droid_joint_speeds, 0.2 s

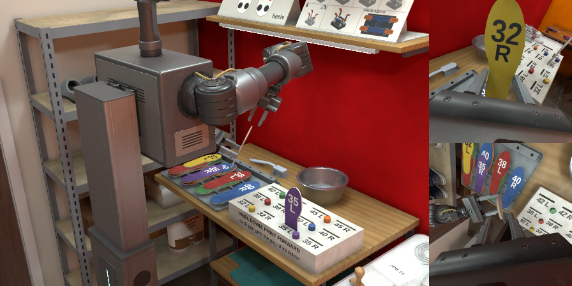R joints 96 -6 -105 59 -64 34 -52, 549 84 1082, -23 35 -91, 51 -75 -42, 32. L joints 62 50 -116 110 18 -9 -124, 500 143 948, 51 -75 -42, -84 -54 -5, 54. Torso joints 860. Base. Camera -682 -1155 1722, 59 71 -39, 76 -65 -4

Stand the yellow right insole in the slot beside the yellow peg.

[-0.04, -0.03, -0.01, -0.02, 0.03, -0.03, 0.01, 0.71, 0.00, 0.00, 0.00, 0.00, 0.00, 0.00, 0.00, 0.60, 0.000, 0.000, 0.000, 0.00]
